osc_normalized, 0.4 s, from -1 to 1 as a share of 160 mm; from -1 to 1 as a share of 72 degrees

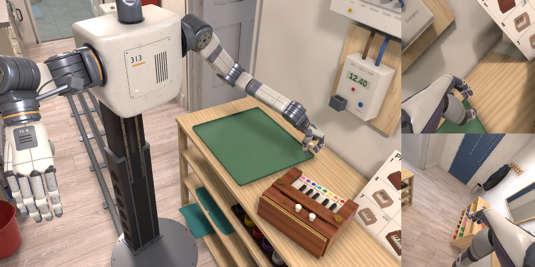R 390 -410 577, 0 0 -100, 94 -34 0, 96, tips 15 -12 123, 21 106 124, 4 106 125, -13 107 122, -28 104 102. L 414 578 133, 0 2 -100, -50 -86 -2, 28, tips 15 -25 124, 24 -68 125, 7 -68 125, -10 -40 66, -22 -39 60. Base. Camera 905 -492 1056, -59 53 -61, 66 75 0

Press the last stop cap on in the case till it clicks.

[0.000, 0.000, 0.000, 0.000, 0.000, 0.000, -1.00, 0.000, 0.000, 0.000, 0.000, 0.000, 0.000, 0.000, 0.000, 0.000, 0.000, 0.000, 0.000, 0.000, 0.000, 0.000, -0.335, 0.658, -0.309, 0.003, 0.001, 0.314, 0.41, 0.000, 0.000, 0.000, 0.000, 0.000, 0.000, 0.000, 0.000, 0.000, 0.000, 0.000, 0.000, 0.000, 0.000, 0.000, 0.000, 0.000, 0.000]
